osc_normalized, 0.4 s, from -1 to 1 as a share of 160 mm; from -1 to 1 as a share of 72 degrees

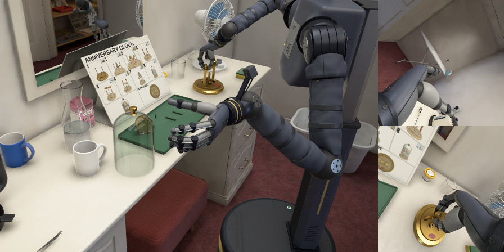R 409 -431 135, -1 0 -100, 80 -60 -1, 24, tips 15 27 124, 24 66 125, 6 66 125, -10 40 66, -21 39 60. L 446 562 390, 97 20 12, 19 -98 10, 96, tips 15 12 123, 21 -106 124, 4 -106 125, -13 -107 122, -28 -104 102. Camera 372 1229 762, 5 -86 -51, -99 -9 5

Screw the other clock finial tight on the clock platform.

[-0.008, 0.000, -0.002, 0.002, 0.001, 0.467, 0.49, 0.000, 0.000, 0.000, 0.000, 0.000, 0.000, 0.000, 0.000, 0.000, 0.000, 0.000, 0.000, 0.000, 0.000, 0.000, 0.000, 0.000, 0.000, 0.000, 0.000, 0.000, -1.00, 0.000, 0.000, 0.000, 0.000, 0.000, 0.000, 0.000, 0.000, 0.000, 0.000, 0.000, 0.000, 0.000, 0.000, 0.000]
